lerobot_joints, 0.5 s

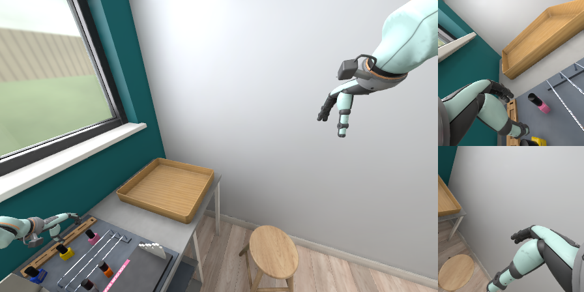R joints 118 73 -75 99 -120 103 -159, 495 -199 558, 0 0 -100, 100 0 0, 81, tips 13 -10 103, 18 89 104, 3 90 105. L joints 51 102 -106 80 25 20 75, 345 649 124, 4 -3 -100, -99 -12 -3, 56, tips 12 -5 105, 18 -73 105, 4 -74 106. Torso joints 303. Base. Head 9 27. Camera 119 17 696, 85 14 -51, 16 -99 -1
{"right_j1.pos": 117.9, "right_j2.pos": 72.7, "right_j3.pos": -75.3, "right_j4.pos": 99.0, "right_j5.pos": -120.2, "right_j6.pos": 102.8, "right_j7.pos": -158.5, "right_grip.pos": 100, "right_thumb_x.pos": 12.6, "right_thumb_y.pos": -10.4, "right_thumb_z.pos": 103.3, "right_index_x.pos": 17.8, "right_index_y.pos": 89.0, "right_index_z.pos": 104.3, "right_middle_x.pos": 3.4, "right_middle_y.pos": 89.6, "right_middle_z.pos": 105.3, "left_j1.pos": 51.1, "left_j2.pos": 101.7, "left_j3.pos": -105.8, "left_j4.pos": 79.6, "left_j5.pos": 25.1, "left_j6.pos": 19.5, "left_j7.pos": 74.5, "left_grip.pos": 69, "left_thumb_x.pos": 12.3, "left_thumb_y.pos": -5.2, "left_thumb_z.pos": 104.5, "left_index_x.pos": 18.1, "left_index_y.pos": -73.5, "left_index_z.pos": 105.1, "left_middle_x.pos": 3.5, "left_middle_y.pos": -73.9, "left_middle_z.pos": 105.6, "t1.pos": 302.7, "forward.pos": 0.0, "left.pos": 0.0, "turn_left.pos": 0.0, "pan.pos": 9.3, "tilt.pos": 26.6}

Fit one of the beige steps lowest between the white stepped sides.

{"right_j1.pos": 117.9, "right_j2.pos": 72.7, "right_j3.pos": -75.4, "right_j4.pos": 99.0, "right_j5.pos": -120.2, "right_j6.pos": 102.8, "right_j7.pos": -158.5, "right_grip.pos": 100, "right_thumb_x.pos": 12.6, "right_thumb_y.pos": -10.3, "right_thumb_z.pos": 103.3, "right_index_x.pos": 17.8, "right_index_y.pos": 89.0, "right_index_z.pos": 104.3, "right_middle_x.pos": 3.4, "right_middle_y.pos": 89.6, "right_middle_z.pos": 105.3, "left_j1.pos": 53.7, "left_j2.pos": 96.8, "left_j3.pos": -108.7, "left_j4.pos": 74.7, "left_j5.pos": 50.2, "left_j6.pos": -8.7, "left_j7.pos": 94.7, "left_grip.pos": 70, "left_thumb_x.pos": 12.3, "left_thumb_y.pos": -4.9, "left_thumb_z.pos": 104.5, "left_index_x.pos": 17.9, "left_index_y.pos": -73.6, "left_index_z.pos": 105.5, "left_middle_x.pos": 3.5, "left_middle_y.pos": -74.0, "left_middle_z.pos": 105.6, "t1.pos": 302.6, "forward.pos": 0.1, "left.pos": 0.0, "turn_left.pos": 0.0, "pan.pos": 9.3, "tilt.pos": 26.6}
